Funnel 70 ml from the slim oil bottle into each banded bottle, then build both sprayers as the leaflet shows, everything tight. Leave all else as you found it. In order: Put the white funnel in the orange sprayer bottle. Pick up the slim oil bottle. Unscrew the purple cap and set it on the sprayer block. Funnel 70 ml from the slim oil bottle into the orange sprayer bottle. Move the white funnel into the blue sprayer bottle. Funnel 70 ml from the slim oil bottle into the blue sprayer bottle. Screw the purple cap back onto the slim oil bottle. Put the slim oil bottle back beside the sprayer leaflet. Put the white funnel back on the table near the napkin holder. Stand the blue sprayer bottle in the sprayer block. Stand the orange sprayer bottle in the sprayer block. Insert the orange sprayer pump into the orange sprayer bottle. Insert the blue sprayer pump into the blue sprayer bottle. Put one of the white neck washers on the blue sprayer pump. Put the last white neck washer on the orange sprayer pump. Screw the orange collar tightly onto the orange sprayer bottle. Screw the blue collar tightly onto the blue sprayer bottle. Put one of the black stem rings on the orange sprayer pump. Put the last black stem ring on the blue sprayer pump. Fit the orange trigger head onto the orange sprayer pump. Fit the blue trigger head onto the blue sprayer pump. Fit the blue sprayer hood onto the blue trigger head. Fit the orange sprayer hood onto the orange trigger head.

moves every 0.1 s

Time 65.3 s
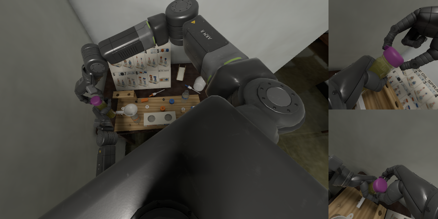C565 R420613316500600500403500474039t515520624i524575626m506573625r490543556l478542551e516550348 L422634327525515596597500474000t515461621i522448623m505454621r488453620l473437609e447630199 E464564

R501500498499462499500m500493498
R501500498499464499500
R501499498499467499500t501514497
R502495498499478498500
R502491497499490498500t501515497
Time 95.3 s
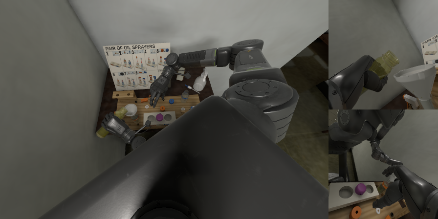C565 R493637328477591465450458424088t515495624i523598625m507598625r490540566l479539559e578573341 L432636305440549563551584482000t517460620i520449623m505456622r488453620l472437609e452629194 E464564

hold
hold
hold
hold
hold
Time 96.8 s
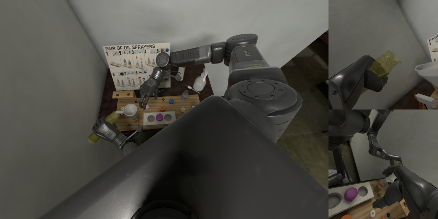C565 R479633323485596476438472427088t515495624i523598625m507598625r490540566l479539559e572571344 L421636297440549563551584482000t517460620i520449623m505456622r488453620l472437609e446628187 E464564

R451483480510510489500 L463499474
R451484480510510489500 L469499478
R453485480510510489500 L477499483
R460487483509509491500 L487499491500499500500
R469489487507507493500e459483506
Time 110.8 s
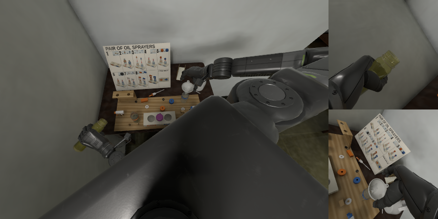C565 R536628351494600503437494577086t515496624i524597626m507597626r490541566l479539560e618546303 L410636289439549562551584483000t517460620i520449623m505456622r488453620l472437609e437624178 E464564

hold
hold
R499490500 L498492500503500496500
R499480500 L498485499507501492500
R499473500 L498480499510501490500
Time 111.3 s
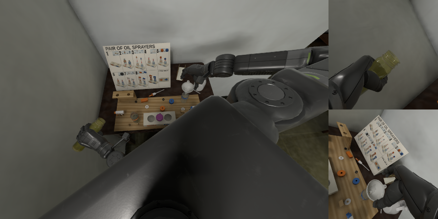C565 R536624351494600503437494577086t515496624i524597626m507597626r490541566l479539560e619545301 L410632289443549566556582487000t517460620i520449623m505456622r488453620l472437609e437624177 E464564

R499474499 L498480499510500489500
R499483500 L497480500510500490500
L498480500510500490500
R498499501 L498481500510500490500e499500499
L498482500509500490500
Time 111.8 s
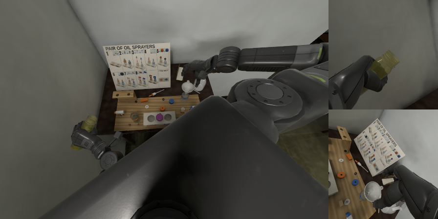C565 R536618351494600503437494577086t515496624i524597626m507597626r490541566l479539560e620543298 L409622289451546574570572501000t517460620i520449623m505456622r488453620l472437609e438623176 E464564

L498488499
L498495499502500497500
hold
hold
hold
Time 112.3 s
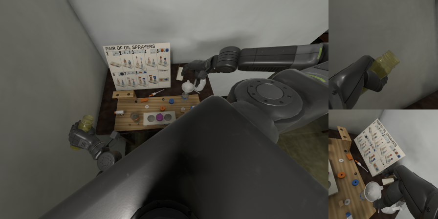C565 R536618351494600503437494577086t515496624i524597626m507597626r490541566l479539560e620543298 L409620289454546576573569503000t517460620i520449623m505456622r488453620l472437609e437623176 E464564

hold
hold
L498500501
hold
hold
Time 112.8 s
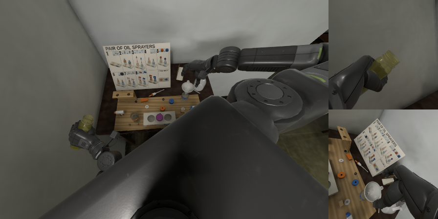C565 R536618351494600503437494577086t515496624i524597626m507597626r490541566l479539560e620543298 L409620289453546576573569503000t517460620i520449623m505456622r488453620l472437609e437623176 E464564

hold
B500499496
B498496485
B496491470
B494487455
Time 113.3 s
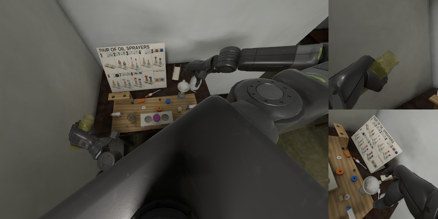C565 R537618351495600503437494577086t515496624i524597626m507597626r490541566l479539560e619543300 L410621289454546576573569503000t517460620i520449623m505456622r488453620l472437609e439623175 E464564

B493483443
B492481434
B491479428
B490480428
B491481432
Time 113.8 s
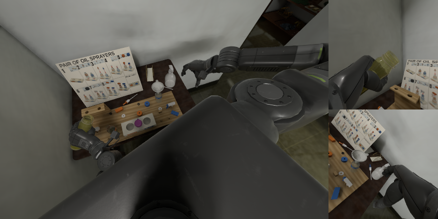C565 R536618351494600503437494577086t515496624i524597626m507597626r490541566l479539560e617543300 L409620289453546576572569503000t517460620i520449623m505456622r488453620l472437609e438623174 E464564

B492483439
B494485450
B496490465
B498495481
hold
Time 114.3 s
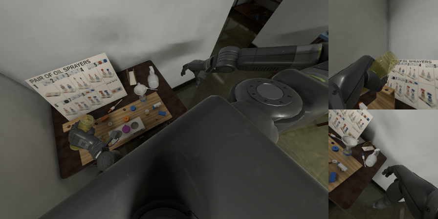C565 R536618351494600503437494577086t515496624i524597626m507597626r490541566l479539560e619543299 L409620289453546576573569503000t517460620i520449623m505456622r488453620l472437609e436623176 E464564

hold
hold
hold
hold
hold
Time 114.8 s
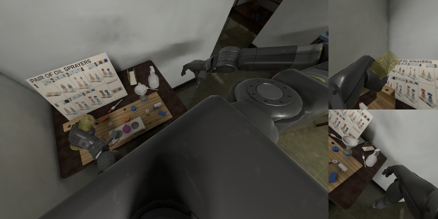C565 R536618351494600503437494577086t515496624i524597626m507597626r490541566l479539560e620543298 L409620289453546576573569503000t517460620i520449623m505456622r488453620l472437609e437623176 E464564

hold
hold
E502500
E518500
E548500
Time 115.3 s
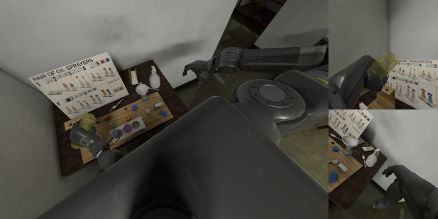C565 R541618350494600503440494579086t515496624i524597626m507597626r490541566l479539560e622543294 L411620293456546577573569501000t517460620i520449623m505456622r488453620l472437609e435623179 E466564

E583500
E610500
E623500
E616500
E592500
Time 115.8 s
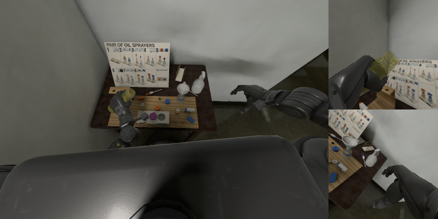C565 R596618311497600506491494599086t515496624i524597626m507597626r490541566l479539560e636543220 L457620332504546589562569462000t517460620i520449623m505456622r488453620l472437609e416623223 E498564

E556500
hold
hold
hold
hold
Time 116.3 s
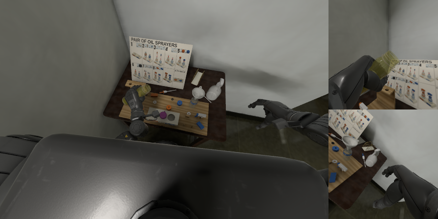C565 R606618297498600506505494600086t515496624i524597626m507597626r490541566l479539560e632543202 L471620337517546587556569453000t517460620i520449623m505456622r488453620l472437609e415623235 E506564

Li500517492
hold
R498501500500498500500t500499501i500501500m500501500 L502500501499501500500
R491508499499492499500 L511503504495507501500
R484516497498485499500 L523507507491513502500
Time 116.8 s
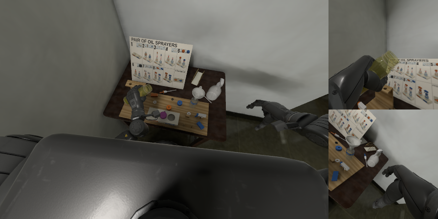C565 R604620296498600505499495600088t515495625i524598626m507598626r490541566l479539560e632543202 L474621338521549585553567448000t517460620i520449623m505456622r488453620l472437609e415623235 E506564

R475525496497477498500t501501500 L535512511487520503500
R472529495497473498500 L544515512484525504500e493499534
R473527495497474498500 L549515513482528504500e491497547
R479521496497480498500 L550516514481528504500e492493557
R487511498498489499500 L550516514481528504500i499517493l501502500e495489563
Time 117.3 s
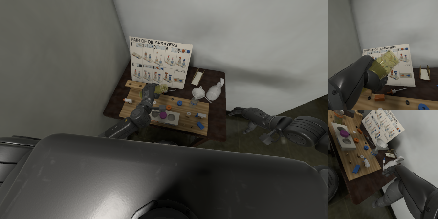C565 R593632293500600500461500592087t515496625i524598626m507598626r490541566l479539560e636544213 L497630342547570553520550416000t517460620i520449623m505456622r488453620l472437609e413623252 E506564

L551516514481529504500e499484570
L551517514481529504500e504479573
L551517514481529504500e510473574
L551517515481529505500e517467575
L550516515481528504500e525461573
